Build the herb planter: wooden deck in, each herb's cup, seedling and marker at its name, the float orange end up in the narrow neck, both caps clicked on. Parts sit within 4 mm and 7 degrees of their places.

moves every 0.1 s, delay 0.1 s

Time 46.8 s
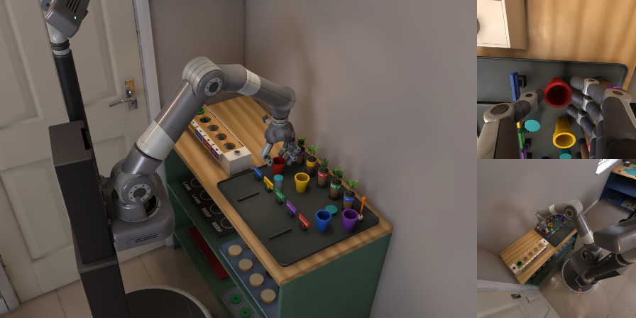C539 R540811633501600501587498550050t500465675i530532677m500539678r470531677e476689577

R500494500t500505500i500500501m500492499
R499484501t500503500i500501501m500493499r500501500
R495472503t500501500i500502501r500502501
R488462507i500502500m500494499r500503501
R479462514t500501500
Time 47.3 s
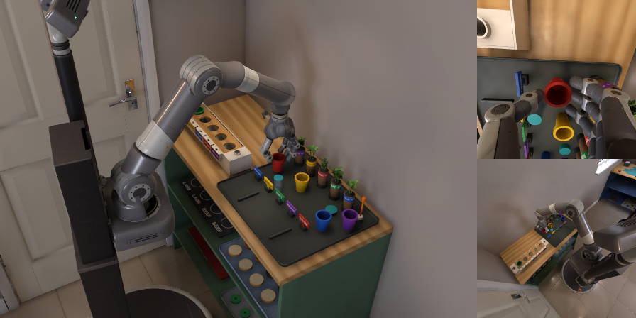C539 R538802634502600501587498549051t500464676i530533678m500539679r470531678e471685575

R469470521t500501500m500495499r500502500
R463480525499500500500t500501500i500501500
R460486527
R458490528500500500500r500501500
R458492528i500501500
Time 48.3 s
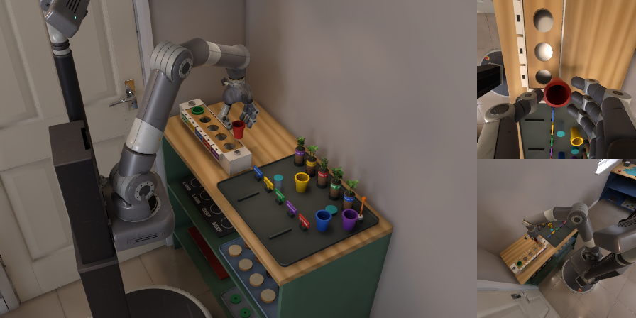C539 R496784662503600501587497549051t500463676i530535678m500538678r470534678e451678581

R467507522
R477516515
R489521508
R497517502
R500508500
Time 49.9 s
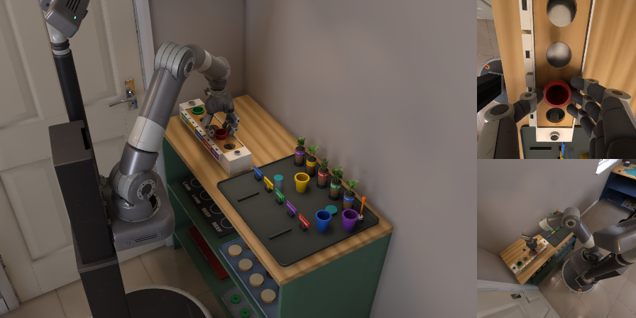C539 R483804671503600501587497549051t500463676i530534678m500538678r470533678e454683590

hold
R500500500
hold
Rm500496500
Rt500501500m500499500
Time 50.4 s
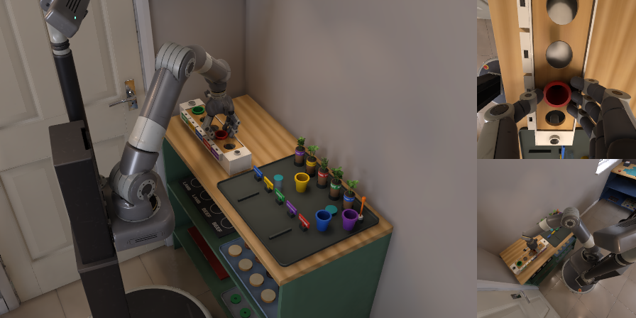C539 R483805670503600501587497549051t500463676i530534678m500538678r470533678e454683590

Rt500499500i500501500m500501500r500501500
Rt500497500i500503500m500502500r500503500
Rt500496500i500504500m500503500r500504500
Rt500495500i500505500m500504500r500505500
Rt500494500m500502500
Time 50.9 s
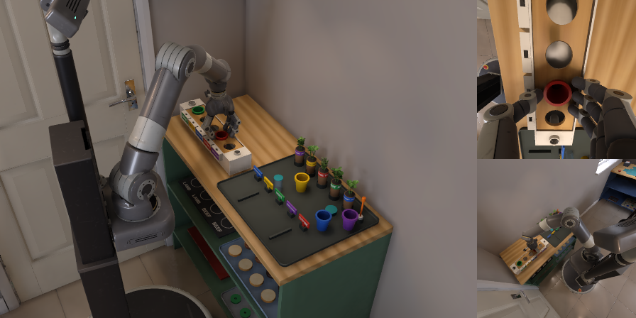C539 R483805671503600502587497549055t500463675i530537678m500541679r470536678e454683590

Ri500502500m500499500
Rt500493501
Rt500493501
Rt500492501
hold
Rt500492501
Rt500492501
Rt500492501
R498501499t500492501
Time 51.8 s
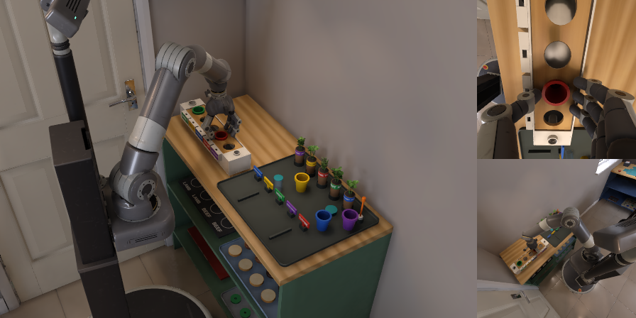C539 R484805671503600502587497549058t500459675i530539678m500541679r470538678e454683590

Rt500492501
Rt500491501
hold
R498499499
R498490498
R501480496
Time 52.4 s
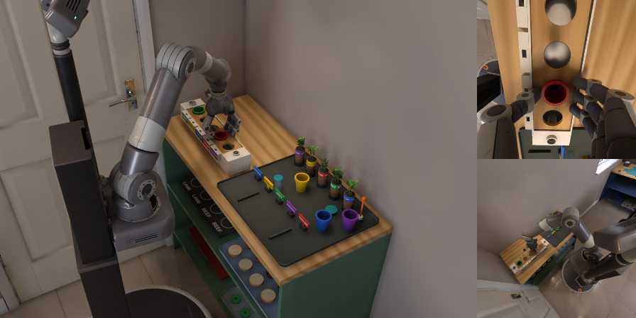C539 R484805671503600502587497549060t500458676i530539678m500541679r470538678e454683590

R510478487500499500500t500498500r500502500
R520483476500497501500t500504499
R529492466500495501500t500506499i500501500
R533498460499494500500
R534501458499495500500t500503500
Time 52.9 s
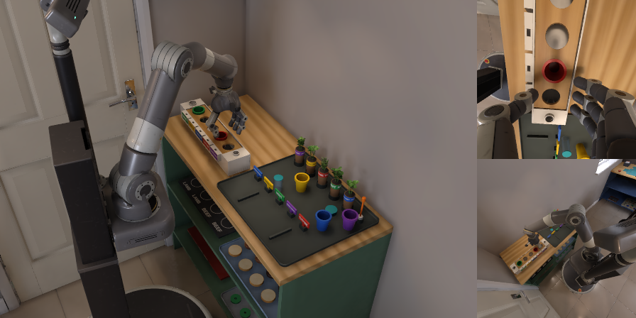C539 R491797661502600502585497553063t500454676i530540678m500541679r470540678e453679582

R534501457500495500500
R535501457500494500500
R535501458499494500500
R535501458499495500500
R534501458500495500500
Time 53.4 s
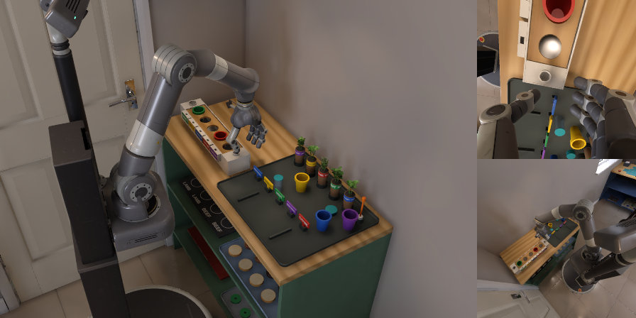C539 R512797635502600502578498563060t500457676i530540678m500541679r470540678e457676569

R534501457500494500500
R535501458499494500500
R535501459499495500500
R534501458500495500500
R534501457500494499500
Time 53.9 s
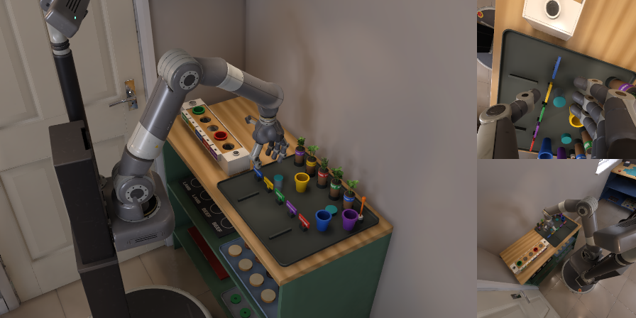C539 R529798614501600502571498570060t500457676i530540678m500541679r470540678e461676563

R535501457499494499500
R535501458499495500500
R534501459500495500500
R534501458500494500500
R534501458500494500500
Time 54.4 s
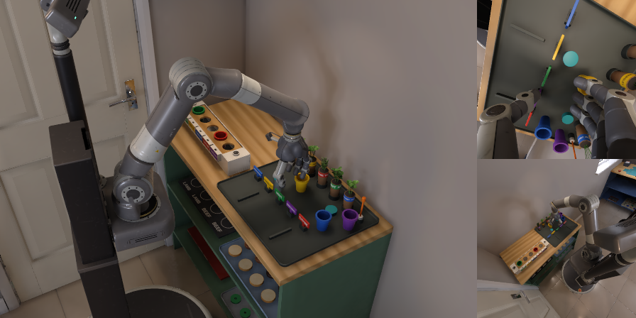C539 R550798588501600502562498578060t500457676i530540678m500541679r470540678e471681553

R534501458500495500500
R534501458499495499500
R534501459499495499500
R531502462500495500500
R522505472500496500500
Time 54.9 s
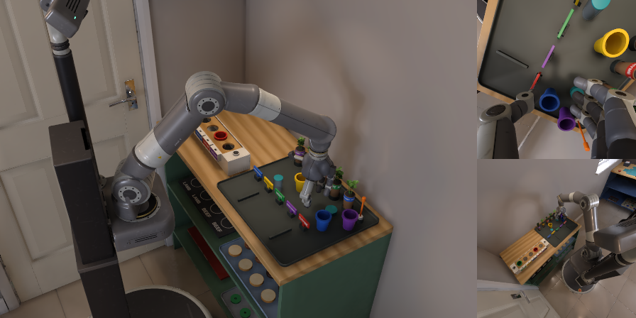C539 R569799565501600502554498584060t500457676i530540678m500541679r470540678e482688545

R513507484
R505504494
hold
R500500500500500499500
hold
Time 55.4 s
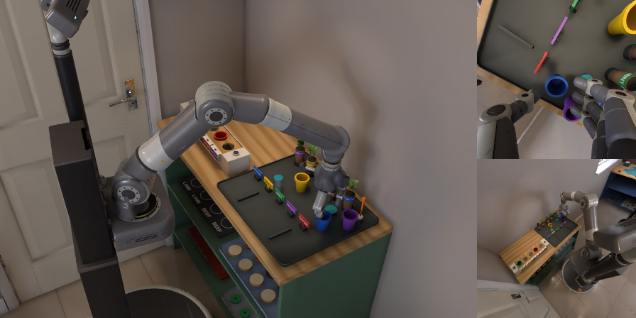C539 R574801559500600502551498586060t500457676i530540678m500541679r470540678e485691543

hold
hold
R501509501t500495500i500505500m500505499r500506500
R502519502499499500500
R501523501
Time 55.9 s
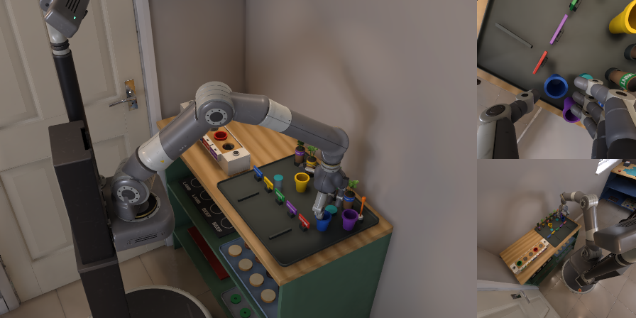C539 R574804559501600502551498586064t500456676i530542678m500543678r470543678e485691543

R500520500r500502500
R499512500
hold
hold
hold
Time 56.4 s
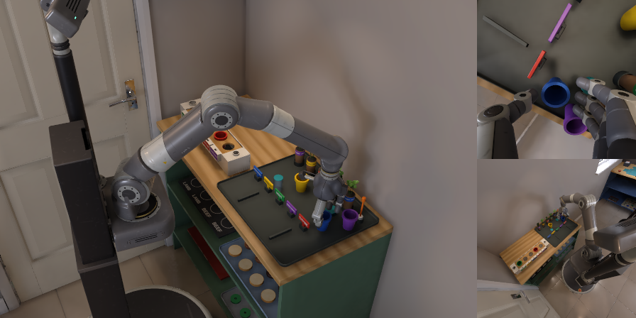C539 R575811559501600501550499586070t500453676i530545678m500546678r470545678e489694544

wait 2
Rt500508500i500492500m500492500r500492500
Rt500502500i500499500m500499500r500499500
Rt500505500i500498500m500498500r500498500
Rt500505500i500495500m500495500r500495500
Ri500496500m500495500r500495500
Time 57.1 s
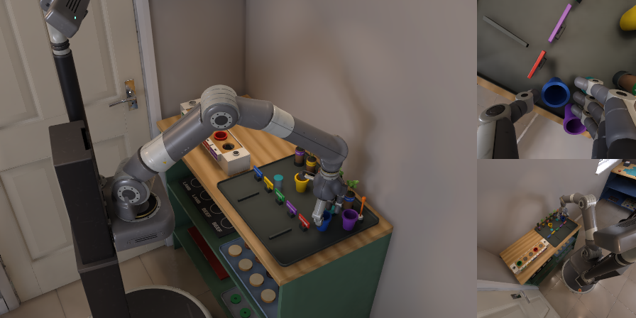C539 R575811559501600501550499586062t500457676i530542678m500543678r470542678e488694544

Rt500505500i500495500m500495500r500495500
Rt500504500i500496500m500495500r500496500
Ri500498500m500499500r500498500
Rt500506499i500497500m500497500r500497500
Rt500510498i500497499m500495499r500496499
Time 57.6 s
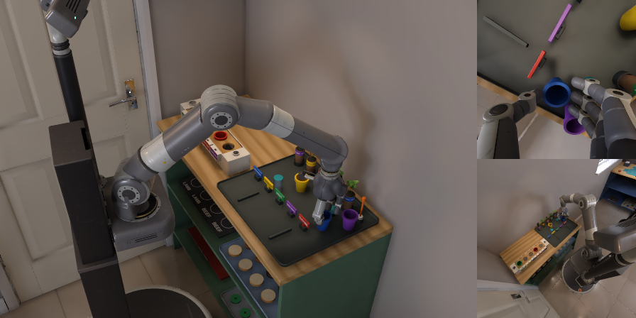C539 R575811559501600501550499586052t500462676i530536678m500538678r470536678e488694544

Rt500509498
Rt500509498i500496500m500492499r500495499
Rt500507499i500497500m500490499r500497500
Rt500505499m500492499
Rt500503500i500500501m500493499r500501500
R500494500t500501500i500502500m500494499r500502500
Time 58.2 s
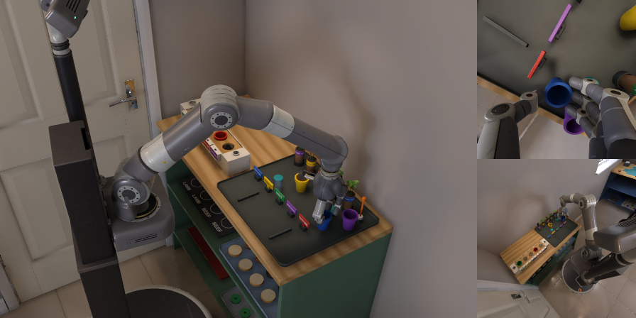C539 R575811559501600501550499586050t500465675i530531677m500539678r470530677e488694544

R499482501
R495469506t500501500i500502500m500495499r500502500
R489460515t500501500
R481463525500502500500t500501500e477481506
R472476535500505500500t500501500
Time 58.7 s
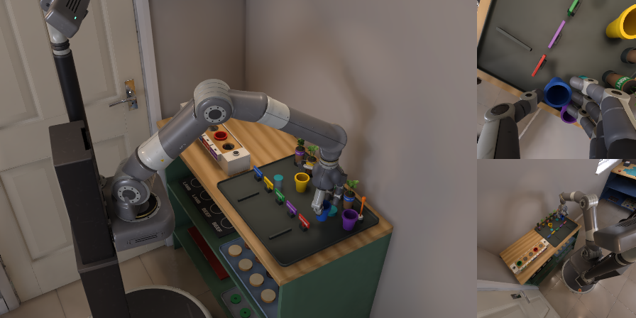C539 R572798562501600501550498586052t500464676i530533678m500539678r470533677e483689545

R467488540500506501500
R466493543500506501500
R466495543500506501500
R466496543500505500500
R466496543501505500500
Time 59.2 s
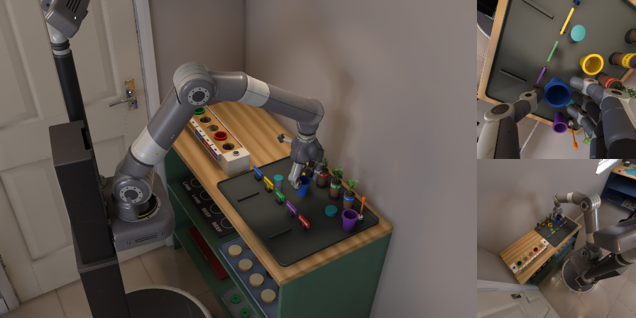C539 R555791584501600501559498580052t500463676i530533678m500538678r470533677e470680552

R466496543501505500500
R466496543500505500500
R466496543500505501500
R466496543501505501500
R466497542501505501500
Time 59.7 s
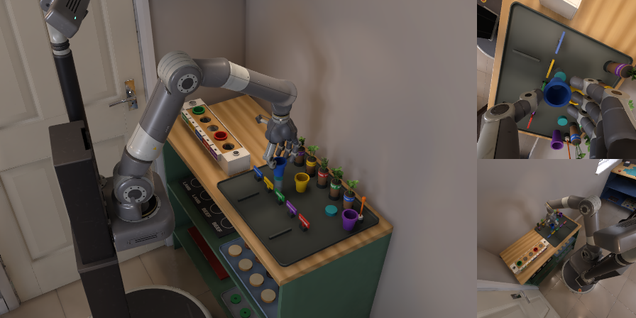C539 R534788610502600501568498574052t500463676i530533678m500538678r470533677e459675561

R466496542500505500500
R467496543500505500500
R466496543501505500500
R466496543501504500500
R466496543500504500500
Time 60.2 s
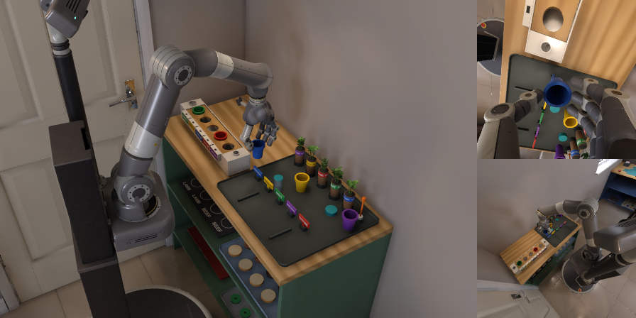C539 R517787632502600501574497567052t500463676i530533678m500538678r470533677e454674566

R467496543500505500500
R466496542501505501500
R466495542501505500500
R466496542501505500500
R466497543501505500500
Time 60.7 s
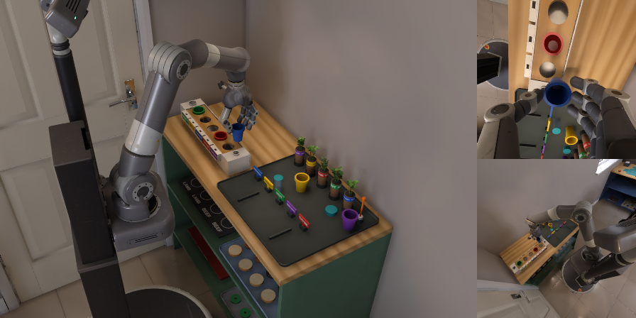C539 R498784656503600501580497560052t500463676i530533678m500538678r470533677e452676576

R467496543501505500500
R466496543500505500500
R468501540500505500500
R472510535501504500500
R481517525501503500500
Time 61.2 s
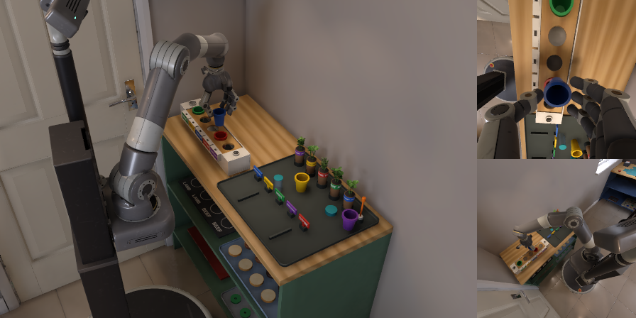C539 R480783679503600501586497551052t500463676i530533678m500538678r470533677e450681589

R490522512
R497518503
R499508500
R500501500
hold
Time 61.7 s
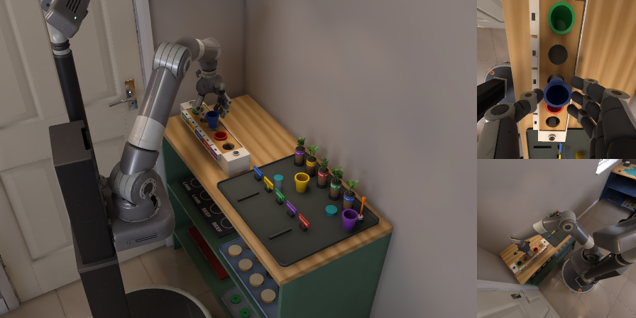C539 R474792686503600501587497549052t500463676i530533678m500538678r470533677e451686596

hold
hold
hold
hold
R500510499
R499520498499500500500
